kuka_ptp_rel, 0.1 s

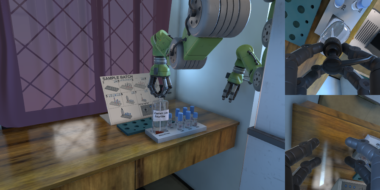R joints 37 -13 12 114 62 -136 -95, 357 -350 921, 18 9 -98, -39 92 1, 41, tips 19 -29 146, 18 29 147, -18 29 146, -18 -29 146. L joints -19 -33 79 59 48 -132 96, 420 84 973, 0 0 -100, -87 -49 0, 24, tips 19 20 146, 18 -20 146, -18 -7 142, -18 7 142. Torso joints 829. Base. Camera -331 592 1206, 85 -47 -25, -48 -88 1

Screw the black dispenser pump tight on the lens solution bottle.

R: PTP_REL {A1 0.01, A2 -0.21, A3 0.50, A4 -0.07, A5 0.30, A6 -0.40, A7 0.32}
L: PTP_REL {A1 0.25, A2 1.30, A3 -1.31, A4 0.62, A5 0.79, A6 -1.12, A7 -11.10}
L: GRIP(8.5)
L: SET_thumb({thumb_x 0.2, thumb_y -2.1, thumb_z -1.0})
L: SET_index({index_x 0.0, index_y 2.6, index_z -1.1})
L: SET_middle({middle_x 0.0, middle_y 2.5, middle_z -1.2})
L: SET_ring({ring_x 0.0, ring_y -2.5, ring_z -1.2})
SET_torso({t1 -1.4})
